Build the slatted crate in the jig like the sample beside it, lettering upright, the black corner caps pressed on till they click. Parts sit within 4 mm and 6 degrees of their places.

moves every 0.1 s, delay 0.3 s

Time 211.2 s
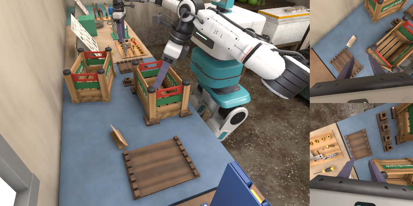C540 R444616549500600500487500401056e507562589 L501597393467594509526500596057e577561343

hold
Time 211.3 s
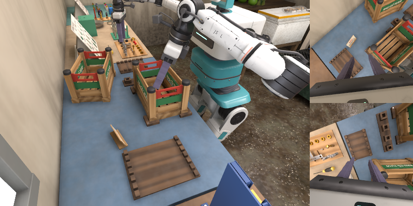C540 R444616549500600500488500401056e507562589 L501597393467594509526500596057e577561343

done
